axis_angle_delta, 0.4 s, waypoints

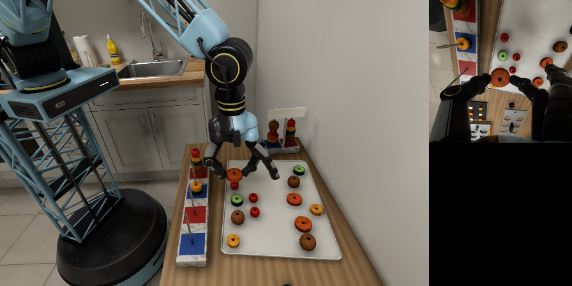R 787 -86 153, 1 0 -100, 90 43 1, 37, tips 0 -32 175, 30 98 175, 0 28 177, -30 99 174. Camera 922 -511 546, -33 76 -56, 93 35 -7

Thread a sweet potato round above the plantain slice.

position: -9.6 0.4 3.0; rotation: 0.07 0.17 -0.98 4.3; gripper: 2.2; thumb: 0.0 0.7 -0.2; index: 0.0 -0.3 0.1; middle: 0.0 -1.0 -0.3; ring: 0.0 -0.5 0.2
